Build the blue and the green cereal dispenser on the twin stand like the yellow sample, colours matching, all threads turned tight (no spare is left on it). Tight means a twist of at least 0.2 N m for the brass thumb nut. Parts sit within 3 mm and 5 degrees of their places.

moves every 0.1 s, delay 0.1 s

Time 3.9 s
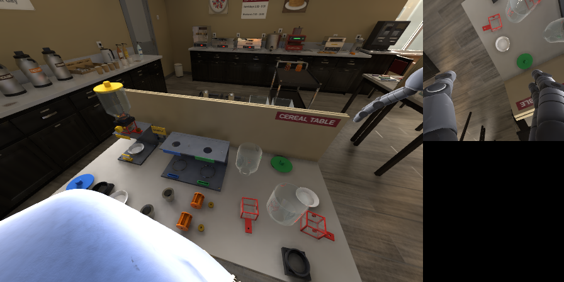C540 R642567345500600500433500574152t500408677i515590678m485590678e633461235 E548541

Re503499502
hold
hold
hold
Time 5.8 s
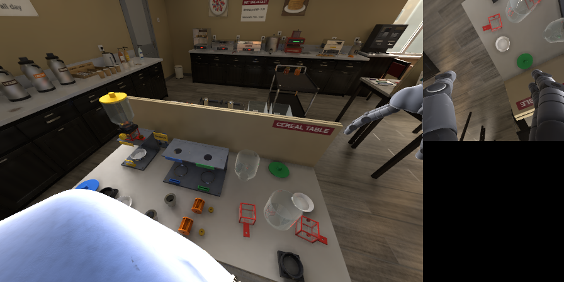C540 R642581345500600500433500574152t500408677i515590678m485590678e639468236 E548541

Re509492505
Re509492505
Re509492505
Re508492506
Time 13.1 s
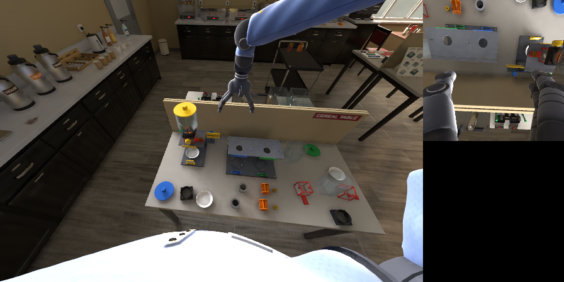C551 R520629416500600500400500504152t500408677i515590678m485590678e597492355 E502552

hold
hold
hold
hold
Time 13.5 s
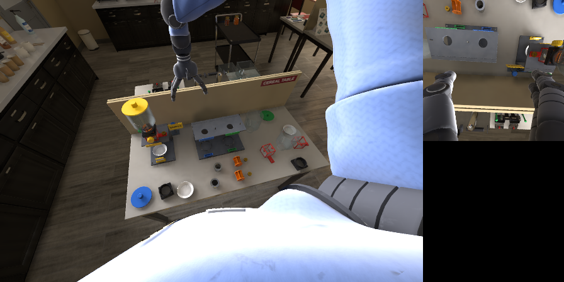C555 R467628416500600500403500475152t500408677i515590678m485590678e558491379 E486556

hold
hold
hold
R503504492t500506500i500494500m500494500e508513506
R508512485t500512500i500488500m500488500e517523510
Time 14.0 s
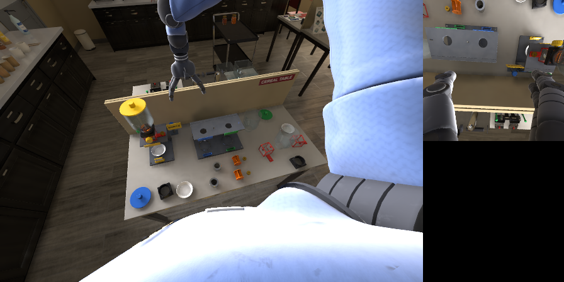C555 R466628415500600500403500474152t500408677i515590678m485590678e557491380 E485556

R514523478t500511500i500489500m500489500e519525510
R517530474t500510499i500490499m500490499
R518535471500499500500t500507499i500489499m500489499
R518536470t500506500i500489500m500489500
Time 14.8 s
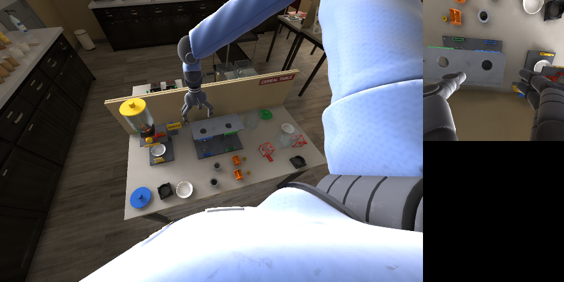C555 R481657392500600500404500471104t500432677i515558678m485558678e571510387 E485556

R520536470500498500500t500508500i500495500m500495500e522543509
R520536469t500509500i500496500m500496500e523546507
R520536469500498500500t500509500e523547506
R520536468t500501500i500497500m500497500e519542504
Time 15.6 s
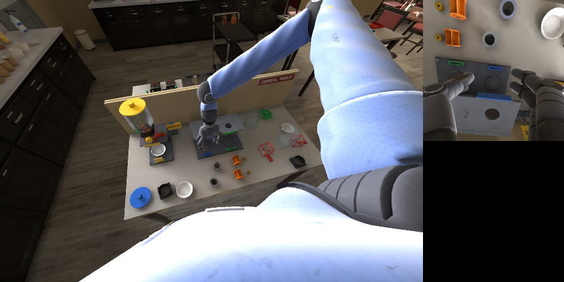C555 R498689367500600500406500466079t500447677i515549678m485549678e584542391 E485556

R519537471500499500500t500501500
R518538472501499500500t500501500
R516538475e506532499
R513537478500499500500
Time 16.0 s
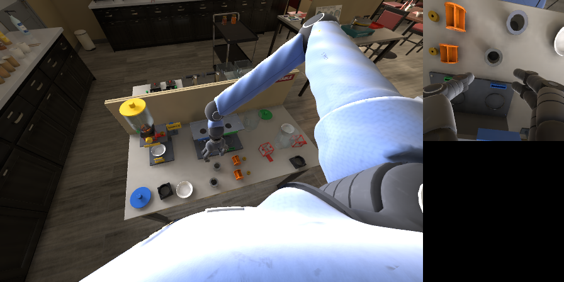C555 R505704357500600500406500465081t500447677i515551678m485551678e586553391 E485556

R508529485e513534495
R505521492e518534492
R502511497e516522494
Re509509497
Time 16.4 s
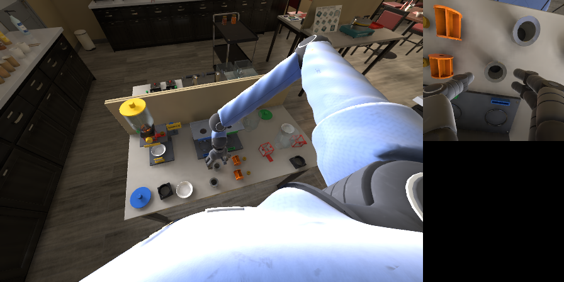C555 R509716352500600500406500465082t500447677i515551678m485551678e589567389 E485556

hold
hold
hold
hold
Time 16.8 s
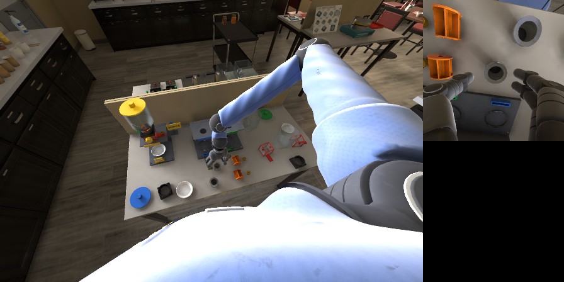C555 R508716352500600500406500465082t500447677i515551678m485551678e590569389 E485556

R499498498
hold
hold
hold
R498506499t500508500i500492500m500492500e508514496
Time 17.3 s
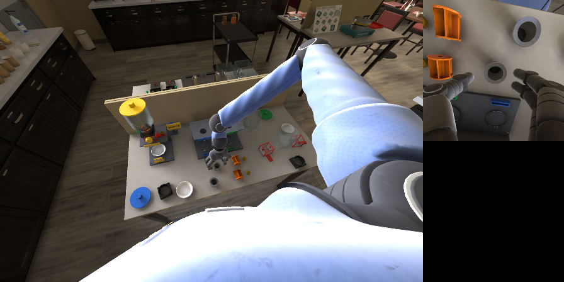C555 R508716352500600500406500465082t500447677i515551678m485551678e590569389 E485556

R497513499t500512500i500488500m500488500e511526493
R498516498t500512500i500488500m500488500e508524494
R498513499t500512500i500488500m500488500
R498508499t500512500i500488500m500488500
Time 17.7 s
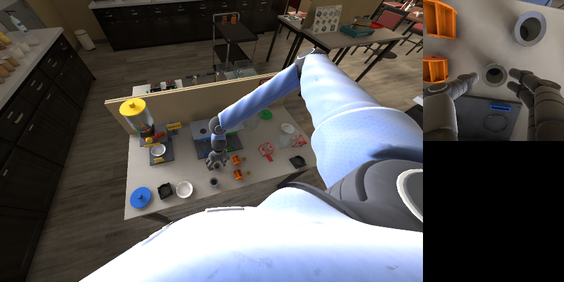C555 R507721352500600500406500465059t500458677i515540678m485540678e592576387 E485556

Rt500504500i500498500m500498500
Rt500505499i500496499m500497499
Rt500514496i500490497m500492497
Rt500521493i500483495m500484495
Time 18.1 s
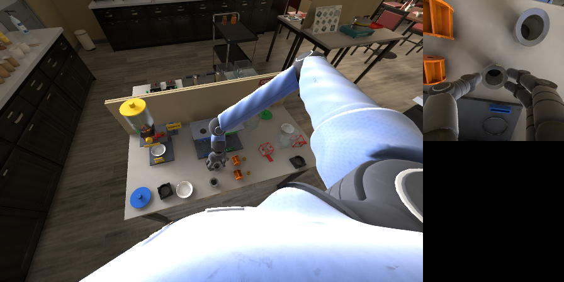C555 R507723352500600500407500465048t500464677i515535678m485534678e592578387 E485556

hold
Rt500521494i500481496m500484497
hold
hold
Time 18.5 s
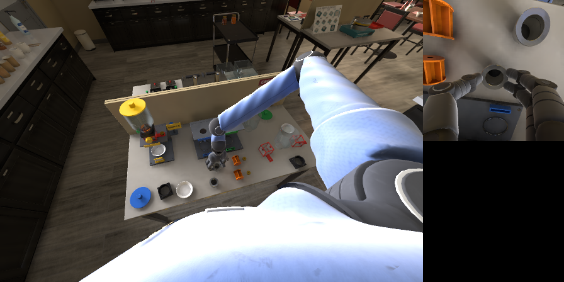C555 R507723352500600500406500465045t500466676i515534678m485532678e592578387 E485556

R499489499m500485496
R500478499
R500465500501499500500
R501457503502499501500e512468501
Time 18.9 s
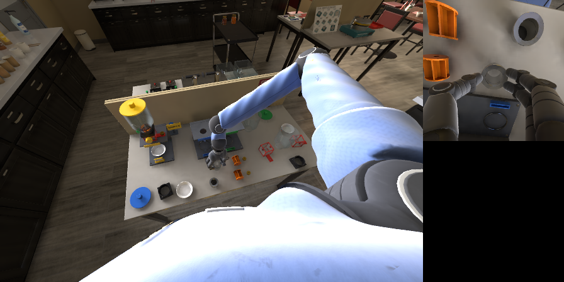C555 R508717352500600500407500464045t500466676i515534678m485532678e593576387 E485556

R503451508502499501500
R505451513503498501500
R508454520503498501500
R511458526503498501500e529466491
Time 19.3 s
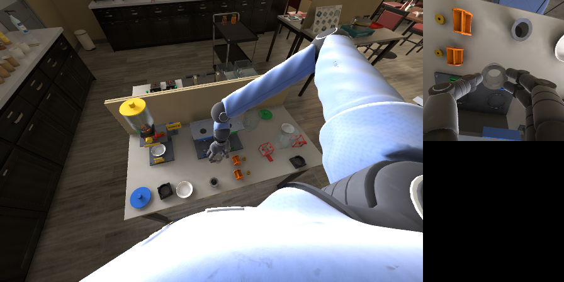C555 R509697357497600504407499462045t500466676i515534678m485532678e599561387 E485556

R513462533503498500500e530468488
R514467536503498501500e533475485
R515469539504498501500e535476483
R516473539504499501500
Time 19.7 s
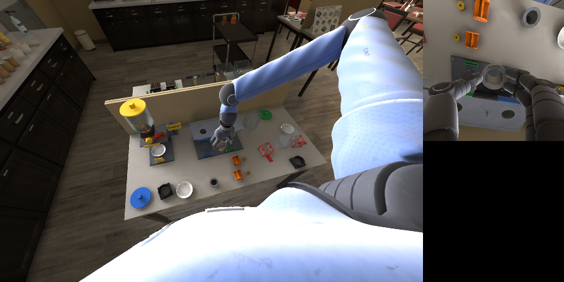C555 R515683371495600509409499459045t500466676i515534678m485532678e611548382 E485556

R515474543503499501500
R515481544502499500500
R515486547502499500500e519492488
R515491547e513494491
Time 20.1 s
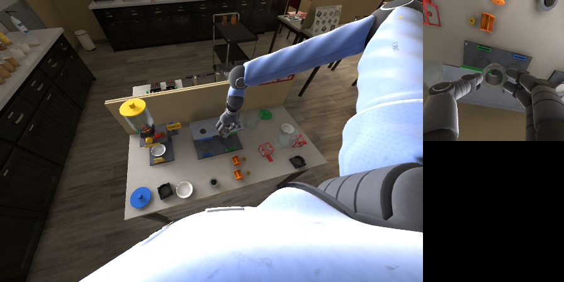C555 R523673393494599512409500457045t500466676i515534678m485532678e624541374 E485556

R514496545e509498494
R512501540e505501497
R509506527e502505499
R504509515
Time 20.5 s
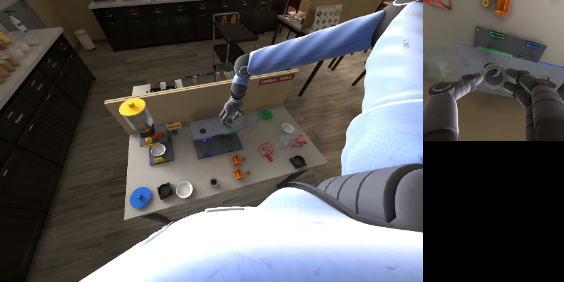C555 R528673409494599512410500457045t500466676i515534678m485532678e626539373 E485556

R501506505
hold
hold
hold
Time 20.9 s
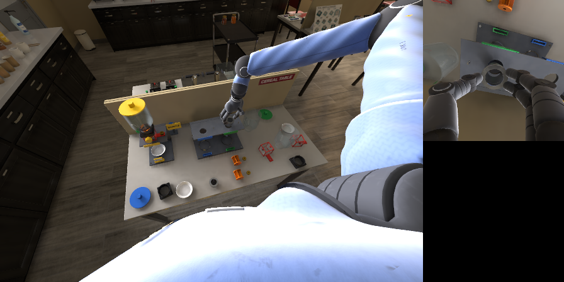C555 R529675411494599513409500457045t500466676i515534678m485532678e626540373 E485556

hold
R498501498499501500500
R497503497
R497504498499500499500
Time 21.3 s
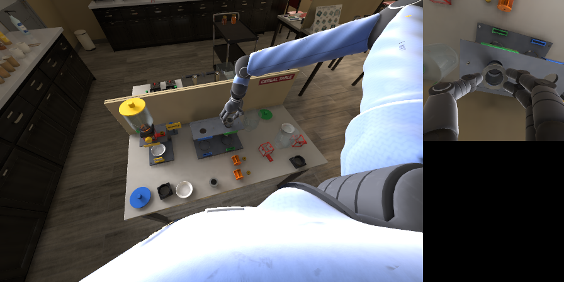C555 R528676411494599512409500458045t500466676i515534678m485532678e626541373 E485556

R498503498
R499501498
R500500497
R501500496
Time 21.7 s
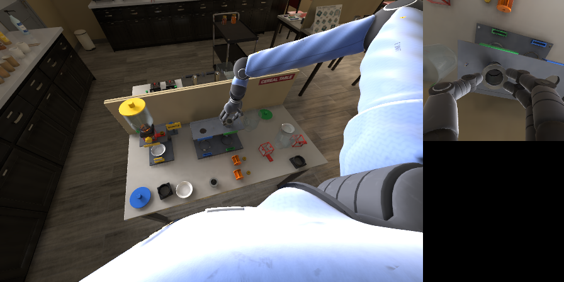C555 R528677411495599511409500458045t500466676i515534678m485532678e624542374 E485556

hold
R499499499497500499500
R498499501494500498500
R497500503493500497500
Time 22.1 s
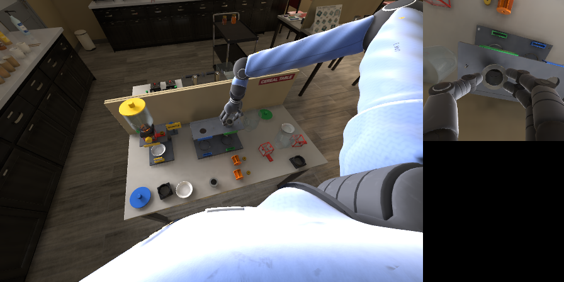C555 R528678411496600509409500458045t500466676i515534678m485532678e624542374 E485556

R497500503493500496500
R497501502495500497500
R497502501496500498500
R499505500
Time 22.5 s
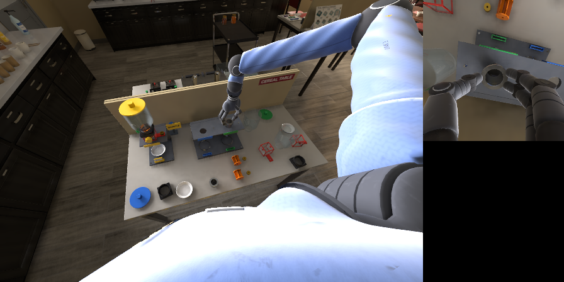C555 R528679412500600500409500458045t500466676i515534678m485532678e618542378 E485556

R499508500
R499511499
R499512499
R499512499e497508502
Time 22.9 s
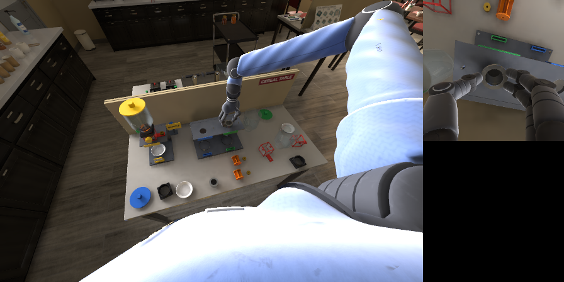C555 R527683412500600498409500458045t500466676i515534678m485532678e615544379 E485556

R499510499e497505502
R499504499
hold
R500499498
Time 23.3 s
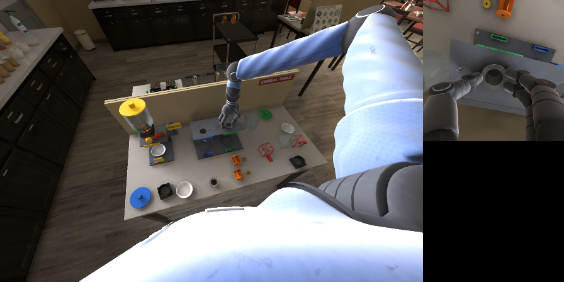C555 R527688412500600498409500458045t500465676i515534678m485532678e614546380 E485556

hold
Rt500516496i500486497m500489498
Rt500505499i500495499m500496499
Rt500499500i500501500m500501500
Rt500498500i500502500m500502500
R499497499t500497500i500503500m500503500
R499491498t500496500i500504500m500504500
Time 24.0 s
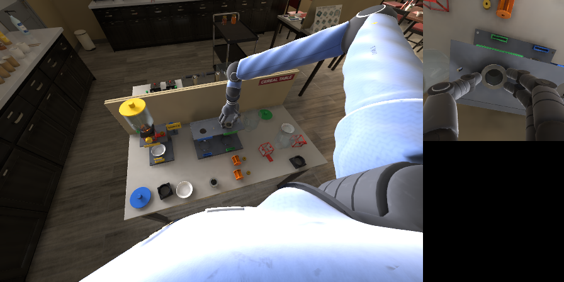C555 R528688412500600499409500458049t500463676i515535678m485533678e614546380 E485556

R498484495t500489500i500512500m500513500
R495482485t500486500i500515500m500516500
R491485472i500512500
R487489460e502498499
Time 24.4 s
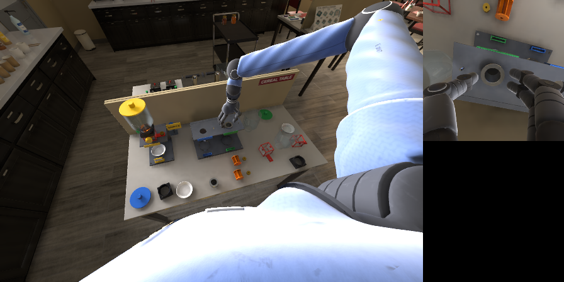C555 R527683409500600499409500458069t500454677i515545678m485544678e616544379 E485556

R485492452m500503500e497499501
R484496448500499500500t500499500e496501502
R484500447e492503504
R484508448500499500500
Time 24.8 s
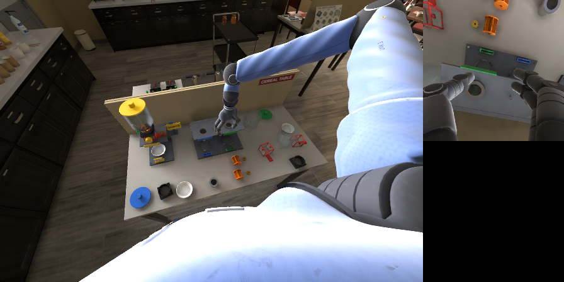C555 R521680391500600500409500458081t500448676i515551678m485551678e615543379 E485556

R484515451
R486523452
R487525454499499500500e483525508
R487525453e480524509
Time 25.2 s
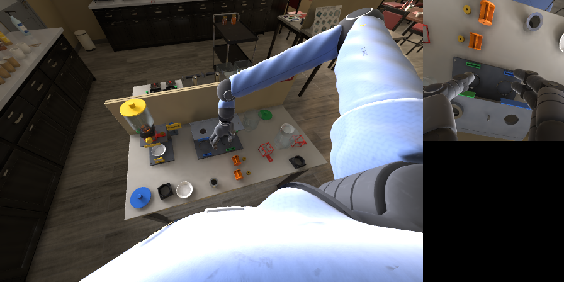C555 R515687370500600500410500457081t500448676i515551678m485551678e608550383 E485556

R487524453500499500500e477525509
R487523452e475528508
R487523451e473531507
R487522453500499501500e472530505
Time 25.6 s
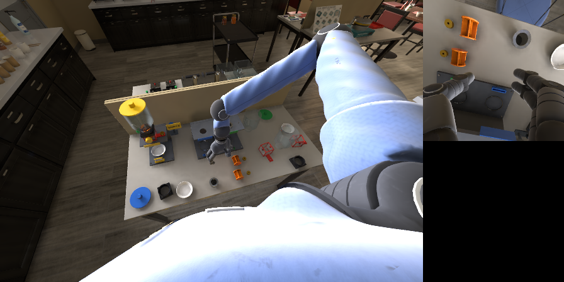C555 R510697351501600500410501456081t500448676i515551678m485551678e596560388 E485556

R487525453
R488526457
R490526462
R493522474
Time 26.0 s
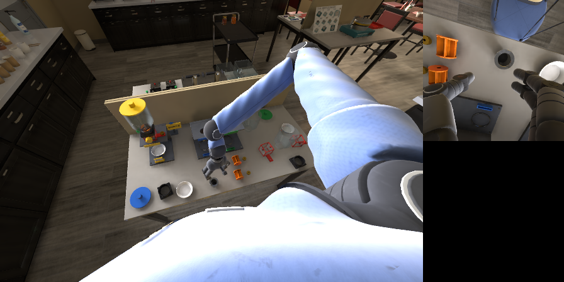C555 R505708332500600500411500455081t500448676i515551678m485551678e582574390 E485556

R496518485
R499509494
R500503497
hold
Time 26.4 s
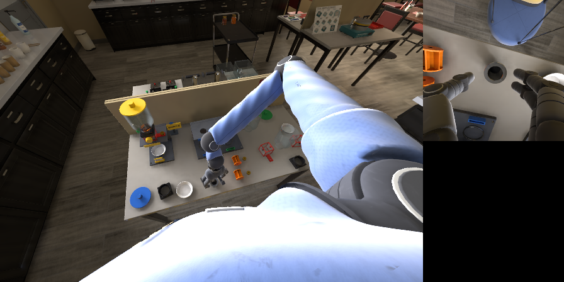C555 R503716324500600500411500455081t500448676i515551678m485551678e577584389 E485556

hold
R498506499t500504500i500496500m500496500e499501499
R497513499501500500500t500512500i500488500m500488500e499508498
R497515499t500512500m500488500
